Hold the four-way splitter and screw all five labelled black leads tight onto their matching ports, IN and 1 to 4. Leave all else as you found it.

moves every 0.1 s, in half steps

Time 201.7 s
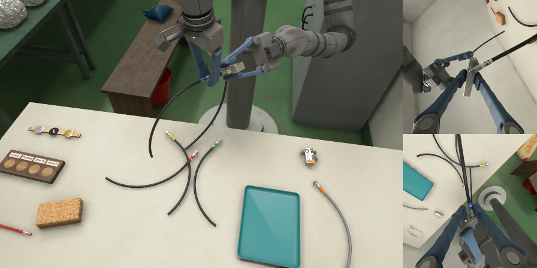C552 R501623392510599509435500576018e468582462 L511616392425487435533577446016e621657481

hold
hold
hold
R503500499
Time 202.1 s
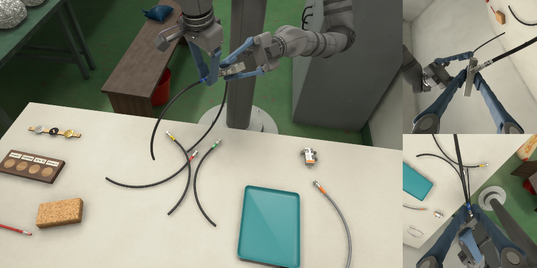C552 R501623392510599509435500576010e468582462 L511616391425487435533577446016e621657481

hold
R503500499500500500497
R503500499500500500497 L493494510479498480500
R503500499500500500497 L486486518443492450500
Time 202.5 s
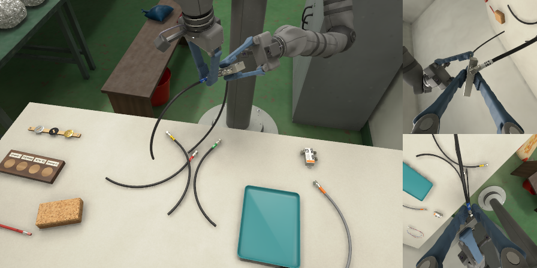C552 R501623392510599509435499576010e468582462 L511616392425487435537574443016e621657481

R503500499501502498497 L479482527406486420500
R504500500501502498497 L473482535386484403500
L469490538375482393500
R505498498498500499497 L466498539372482391500
